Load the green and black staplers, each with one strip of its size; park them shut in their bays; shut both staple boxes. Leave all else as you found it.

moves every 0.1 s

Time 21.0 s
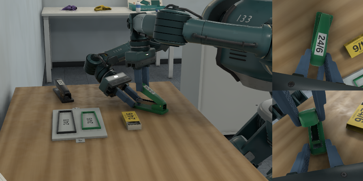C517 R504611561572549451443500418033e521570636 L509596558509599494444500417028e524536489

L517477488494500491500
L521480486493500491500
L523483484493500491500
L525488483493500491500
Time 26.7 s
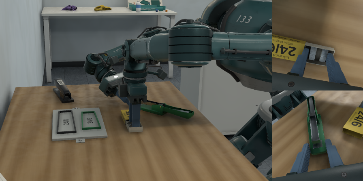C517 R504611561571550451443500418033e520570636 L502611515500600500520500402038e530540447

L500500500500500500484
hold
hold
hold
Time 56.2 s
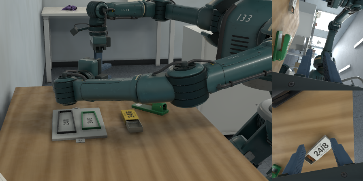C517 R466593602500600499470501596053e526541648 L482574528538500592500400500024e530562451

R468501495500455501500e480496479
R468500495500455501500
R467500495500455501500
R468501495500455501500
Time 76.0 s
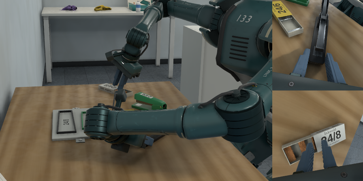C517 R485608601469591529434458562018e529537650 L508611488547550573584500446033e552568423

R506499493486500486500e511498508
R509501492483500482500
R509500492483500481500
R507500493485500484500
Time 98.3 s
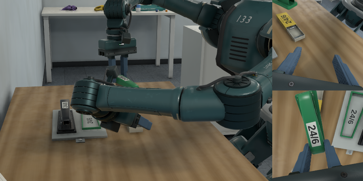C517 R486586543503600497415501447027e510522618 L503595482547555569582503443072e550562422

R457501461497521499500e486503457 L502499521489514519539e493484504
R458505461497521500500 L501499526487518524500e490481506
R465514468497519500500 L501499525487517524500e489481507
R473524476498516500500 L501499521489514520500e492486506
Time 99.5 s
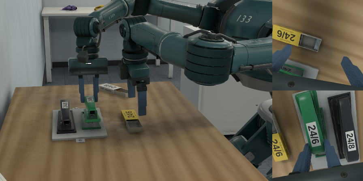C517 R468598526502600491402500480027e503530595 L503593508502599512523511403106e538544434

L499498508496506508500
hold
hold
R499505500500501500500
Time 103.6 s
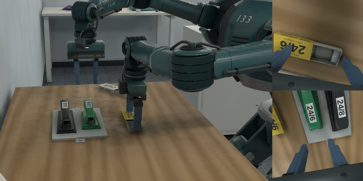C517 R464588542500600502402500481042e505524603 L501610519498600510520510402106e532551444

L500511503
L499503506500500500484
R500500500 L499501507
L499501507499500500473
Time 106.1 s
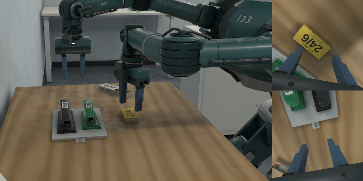C517 R452588558500600502402500481042e506526608 L498602530497600506570506428064e527546456

L499500506498457498500
L499500506498458498500
L499500507499458498500
L499500506499460498500
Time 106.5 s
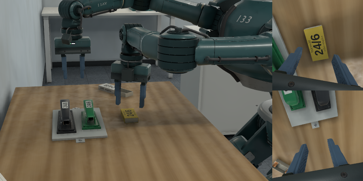C517 R452588558500600502402500481042e506526608 L498602533498600502598502482064e525546461

L500500505499467498500
L500500503499477499500
L500500502500488500500
L500500501500496500500
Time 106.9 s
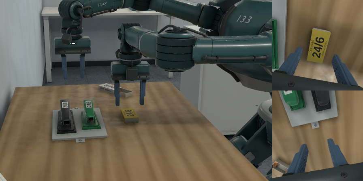C517 R452588558500600502402500481042e506526608 L498602535500600500598500518064e525546464

hold
hold
L500510502500500500500
L500520503
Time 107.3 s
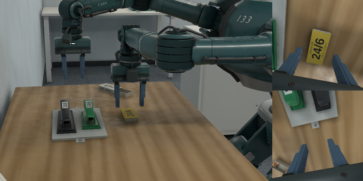C517 R452588558500600502402500481042e506526608 L498605535500600500598500519064e525546464

R500500500 L500525502
L499521501500500500473
L500513501
L500506500
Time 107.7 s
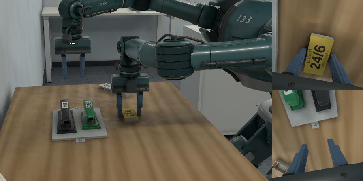C517 R452588558500600502402500481042e506526608 L498612536500600500598500519044e525551465

hold
hold
R506503507500505501540 L501491498500496500500
R514506516500511501540 L503481496500490500496
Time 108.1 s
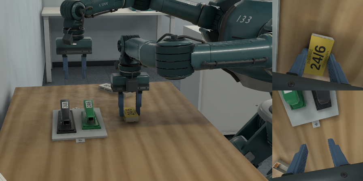C517 R453589560499600502401499486048e506526610 L498610535500600500597500523041e525550465

R523509527500517502540 L508477488500478500500
R530512534500523502540 L513480479500467500500
R535513538500526503540e523496546 L518487472500461500500
R536514539501527503535e526497544 L520494468500460500500
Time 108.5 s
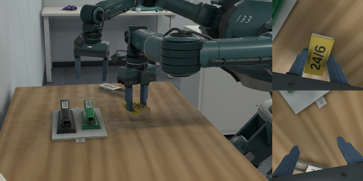C517 R466594574495600503402495519084e513525627 L504603526500600500576500565041e527546456

R536515541501527502500e528502542 L521500467500459500500
R535515540500527502500e530506540 L521506469500460500500
R534514538500526502500e531514539 L517514474500463499500
R533513536501525502500e531522537 L513520481500468499500
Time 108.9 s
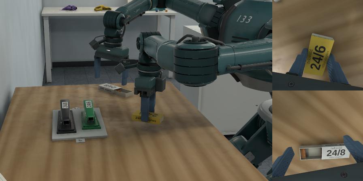C517 R481600591493600505417491554106e526527645 L512607514500600501530499595041e533548442

R525510529501519501500e526517527 L507522490500480500500
R518507521500513501500 L503520496499491500500
R509503510500507500500 L500512498499497500500
L500504500500499500500
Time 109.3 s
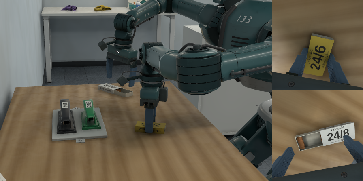C517 R488602598492600506427490568106e535533654 L513613512500600500517500599041e534551440

hold
R500501500
L500500500
hold
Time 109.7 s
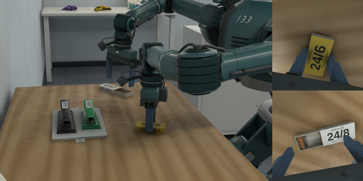C517 R488603598493600506427490568106e535533654 L513613512500600500516500599041e534551440

hold
hold
L500500500500500500513
hold
hold
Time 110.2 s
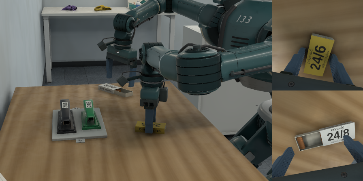C517 R487603598493600506427490568106e535533654 L513613512500600500516500599054e534551440

hold
hold
R500507500 L499493500
R500516500 L499484500
R500521500e496511499 L500472500
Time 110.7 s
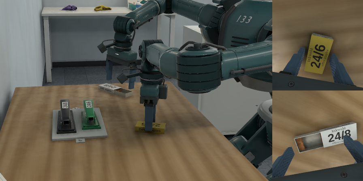C517 R487606598493600507427490568106e534534653 L513609512500600500516500599054e534550439

R500520500e497512500 L500464500
R498513502 L500466500
R496505504500500500484 L500474500
R495501505 L500485500
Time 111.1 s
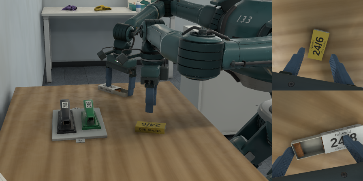C517 R487611599493599507427490568102e533537653 L513596512500600500516500599054e534543439

R495501505500500500473
R495501505
R496501505499500499475
R496501505499500499500
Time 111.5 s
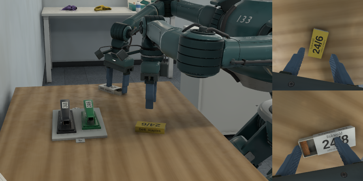C517 R484611601492599507427489568066e534537654 L513594512500600500516500599054e534542439

R496501505500500499477
R495501505
R496501504499500499477
R495501504
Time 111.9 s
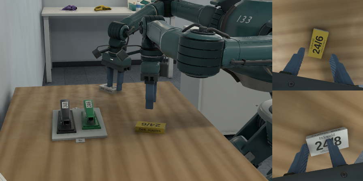C517 R482610603493599507427490568038e534537654 L513595512500600500516500599054e534542439

R495502505
R496502504500500500500
hold
hold
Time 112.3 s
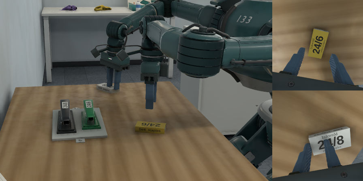C517 R481610604493600507427490568027e534537654 L513595512500600500516500599054e534542439

R499494501500500500512 L508497501500500500526
R501484501500500500540 L518494503
R509471502500500500540 L529491506
R520464504500500500539 L535490507
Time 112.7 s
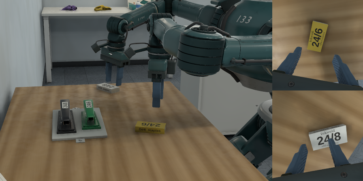C517 R482604605493600507427490568050e536536655 L520592513500600500516500599071e534541439

R530463506 L532491507
R534467507 L523494504
R530474506 L511497502
R522482504
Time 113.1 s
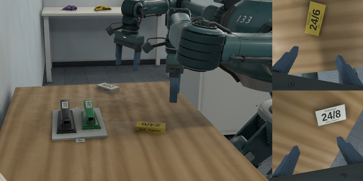C517 R495590607492599506427490568080e547538662 L530590515500600500516500599080e534539440

R511491502 L500500500
R504497501 L500500500
hold
hold
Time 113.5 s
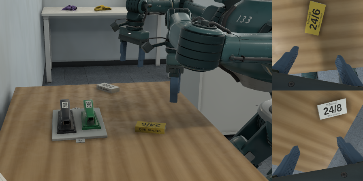C517 R498588608492600506427490568080e549539662 L530590515500600500516500599080e534539440

hold
hold
hold
hold
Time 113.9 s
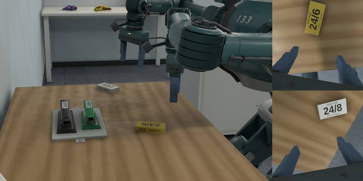C517 R498588608493600507427490568080e549539662 L530590515500600500516500599080e534539440

hold
hold
hold
hold
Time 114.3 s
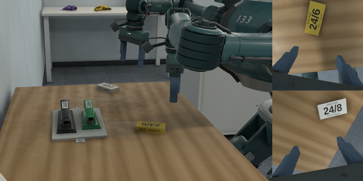C517 R498588608493600507427490568080e549539662 L530590515500600500516500599080e534539440

done
